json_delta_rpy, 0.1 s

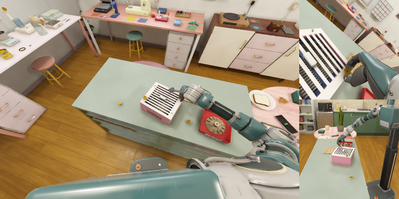R 493 -255 134, 1 1 -100, 95 -31 1, 20, tips 14 26 124, 23 61 125, 6 61 125, -10 43 56, -22 42 51. Base. Head -5 58. Camera 120 -11 738, 53 -4 -85, -9 -100 0

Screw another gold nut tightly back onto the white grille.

{"arm": {"position": {"x": -0.2, "y": -0.4, "z": -0.4}, "rotation": {"roll": 0.2, "pitch": 0.2, "yaw": -11.0}, "grip": 0.05}}
